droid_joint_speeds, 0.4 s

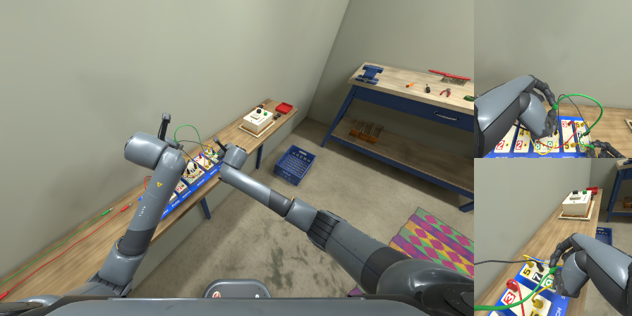R joints 35 12 -51 80 0 -55 116, 657 88 66, 26 67 -70, 85 -50 -17, 0, tips 8 38 106, 24 49 109, 6 45 63, -14 43 56. L joints 7 18 -17 130 -10 -93 104, 557 220 220, 58 -41 -70, -43 -89 16, 0, tips 17 -36 108, 25 -57 109, 6 -45 63, -14 -43 56. Torso joints 719. Base. Head 0 48. Camera 130 0 622, 67 0 -74, 0 -100 0

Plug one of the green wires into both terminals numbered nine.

[0.00, -0.01, -0.01, -0.04, -0.01, 0.03, 0.01, 1.00, -0.009, -0.029, 0.032, 0.002, 0.027, 0.038, 0.000, 0.002, -0.004, 0.000, 0.003, -0.005, 0.00, 0.00, 0.00, 0.00, 0.00, 0.00, 0.00, 1.00, 0.000, 0.000, 0.000, 0.000, 0.000, 0.000, 0.000, 0.000, 0.000, 0.000, 0.000, 0.000, 0.000, 0.000, 0.000, 0.000, 0.00, 0.00]
